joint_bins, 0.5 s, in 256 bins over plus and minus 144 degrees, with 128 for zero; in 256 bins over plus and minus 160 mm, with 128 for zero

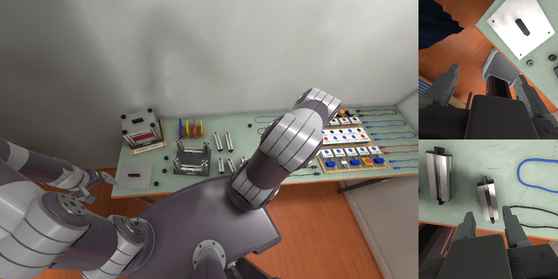R joints 66 20 71 90 -20 0 -49, 159 -413 66, -1 1 -100, 3 -100 -1, 47. L joints 28 18 24 124 0 14 -13, 310 321 217, 1 1 -100, 25 -97 0, 94. Torso joints 823. Base. Camera 2 -27 882, 46 -19 -87, -39 -92 0

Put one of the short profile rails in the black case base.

129 134 134 117 128 127 128 128 128 128 128 128 128 128 128 255 128 128 128 128
